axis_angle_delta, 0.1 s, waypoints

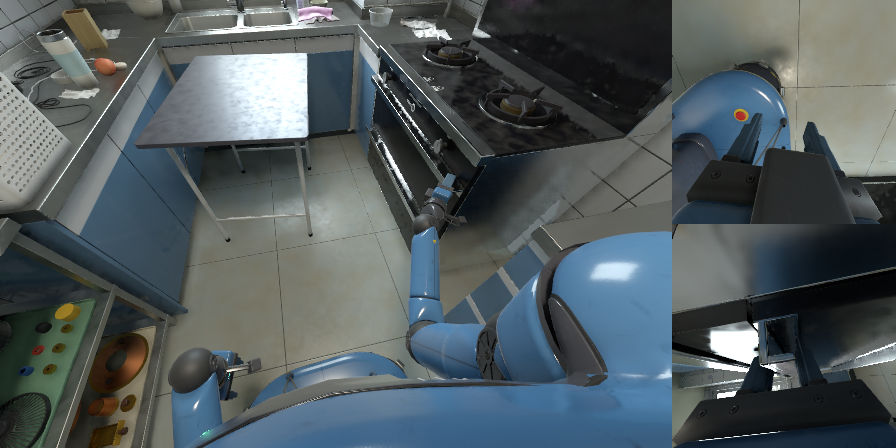R 600 -551 238, 68 -74 0, 0 0 -100, 32. L 230 223 70, 2 0 -100, 97 -26 2, 60. Base. Head -15 53. Camera 101 -19 821, 58 -16 -80, -26 -97 0

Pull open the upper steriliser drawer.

right position: 0.2 3.5 -0.2; rotation: -0.38 -0.17 0.91 0.6; gripper: 0.0
left position: 0.0 0.0 0.0; rotation: -0.61 -0.75 -0.25 0.9
base: 0.0 0.0 -0.1
head: 0.3 0.1
